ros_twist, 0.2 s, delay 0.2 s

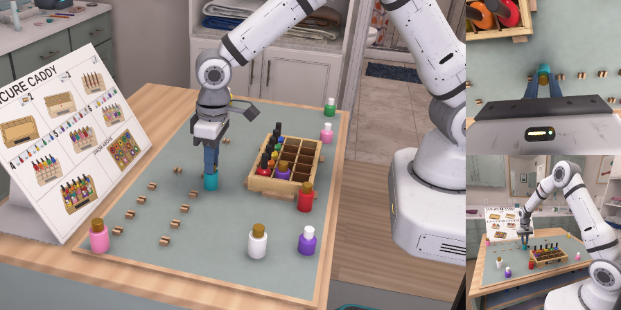R 582 183 70, 0 0 -100, 1 100 0, 20. Base. Camera 336 1026 601, 20 -84 -50, -97 -25 4

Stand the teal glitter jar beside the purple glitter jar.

twist: {linear: {x: -0.067, y: -0.032, z: 0.216}, angular: {x: 0.00, y: 0.00, z: 0.00}}
gripper: {position: 0.000}
cmd_vel: {linear: {x: 0.000, y: 0.000}, angular: {z: 0.00}}
